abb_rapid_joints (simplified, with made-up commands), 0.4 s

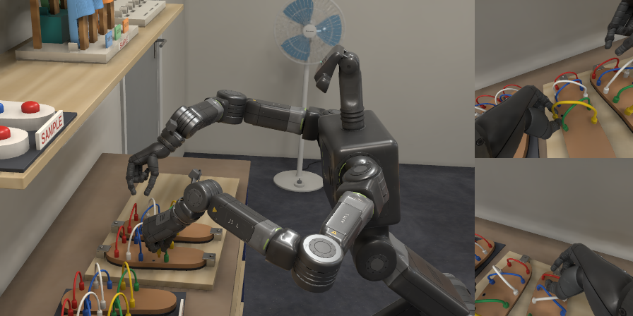R joints 106 14 -86 81 64 -65 91, 625 75 152, 7 46 -88, 99 -15 0, 9, tips 15 30 124, 15 64 126, 6 44 74, -10 40 66, -22 39 59. L joints 78 62 -58 104 72 -65 46, 566 262 82, 1 -33 -95, -100 -1 -1, 1, tips 15 -36 124, 16 -58 125, 7 -45 63, -10 -43 55, -22 -42 51. Torso joints 192. Base. Camera 469 1746 911, -6 -93 -37, -100 5 3
T_ROB_R: MoveAbsJ [106.4,14.3,-85.8,81.3,63.6,-65.5,91.2], v10, fine, tool0;
T_ROB_R: g_MoveTo 9.4;
T_ROB_R: Set_thumb [14.9,29.5,124.4];
T_ROB_R: Set_index [15.1,64.5,125.5];
T_ROB_R: Set_middle [6.3,43.5,74.0];
T_ROB_R: Set_ring [-9.7,40.0,65.7];
T_ROB_R: Set_little [-21.7,39.5,59.1];
T_ROB_L: MoveAbsJ [77.8,61.8,-57.8,104.0,71.9,-65.3,46.4], v10, fine, tool0;
T_ROB_L: g_MoveTo 0.6;
T_ROB_L: Set_thumb [15.4,-35.9,123.6];
T_ROB_L: Set_index [16.2,-57.9,125.0];
T_ROB_L: Set_middle [6.6,-45.0,62.6];
T_ROB_L: Set_ring [-10.1,-43.4,55.5];
T_ROB_L: Set_little [-22.0,-41.9,50.6];
Set_torso [191.8];
Set_base [0.0,0.0,0.0];

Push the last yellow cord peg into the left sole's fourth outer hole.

T_ROB_R: MoveAbsJ [106.4,14.3,-85.8,81.4,63.6,-65.5,91.2], v10, fine, tool0;
T_ROB_R: Set_thumb [14.8,29.7,124.3];
T_ROB_R: Set_index [14.9,64.6,125.7];
T_ROB_R: Set_middle [6.2,43.7,73.7];
T_ROB_R: Set_ring [-9.7,39.9,65.7];
T_ROB_R: Set_little [-21.4,39.5,58.9];
T_ROB_L: MoveAbsJ [74.4,60.9,-56.6,100.5,75.6,-58.4,43.5], v60, fine, tool0;
T_ROB_L: g_MoveTo 0.5;
T_ROB_L: Set_thumb [17.1,-43.2,121.6];
T_ROB_L: Set_index [17.0,-51.3,122.6];
T_ROB_L: Set_middle [6.6,-45.1,62.6];
T_ROB_L: Set_ring [-10.4,-42.8,55.6];
T_ROB_L: Set_little [-21.6,-41.9,50.6];
Set_base [0.0,0.1,0.0];
